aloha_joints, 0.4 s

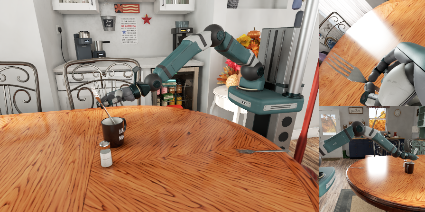R joints -16 52 75 -18 98, 829 262 159, 58 79 -18, 74 -61 -29, 0, tips 18 36 106, 19 53 107, 6 44 65. Torso joints 489. Camera 747 982 395, -17 -93 -33, -98 19 -2
[-0.286, 0.913, 1.307, -0.311, 1.702, 0.00, 0.018, 0.036, 0.106, 0.019, 0.053, 0.107, 0.006, 0.044, 0.065, 0.489]

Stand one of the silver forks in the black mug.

[-0.284, 0.977, 1.312, -0.378, 1.707, 0.00, 0.018, 0.040, 0.104, 0.019, 0.051, 0.106, 0.006, 0.044, 0.065, 0.489]
